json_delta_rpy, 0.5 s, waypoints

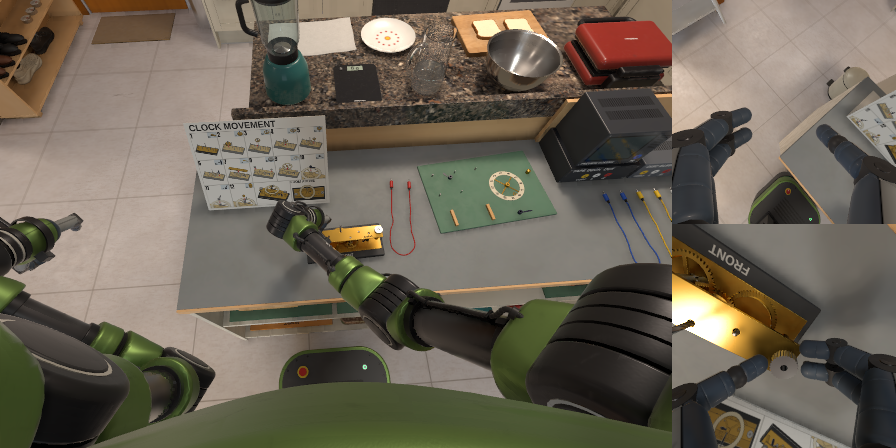R 502 39 71, 0 0 -100, -64 77 0, 29, tips 0 -24 129, 12 22 131, -12 23 131. L 388 536 395, 39 38 -84, 70 -71 0, 67, tips 0 43 145, 12 -41 147, -12 -41 147. Base. Camera 95 -2 983, 44 -3 -90, -7 -100 0

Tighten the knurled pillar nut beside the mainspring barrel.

{"right": {"position": {"x": 0.3, "y": -0.4, "z": -0.5}, "rotation": {"roll": 0.0, "pitch": 0.0, "yaw": -0.1}, "grip": 0.11, "thumb": {"thumb_x": 0.0, "thumb_y": 7.0, "thumb_z": 0.0}, "index": {"index_x": 0.0, "index_y": -8.6, "index_z": 0.0}, "middle": {"middle_x": 0.0, "middle_y": -8.6, "middle_z": 0.0}}, "left": {"position": {"x": 0.0, "y": 0.0, "z": 0.1}, "rotation": {"roll": 0.1, "pitch": 0.0, "yaw": 0.0}, "thumb": {"thumb_x": 0.0, "thumb_y": -0.2, "thumb_z": 0.0}, "index": {"index_x": 0.0, "index_y": 0.3, "index_z": 0.0}, "middle": {"middle_x": 0.0, "middle_y": -0.2, "middle_z": -0.2}}, "base": {"forward": 0.1, "left": 0.0, "turn_left": 0.0}}
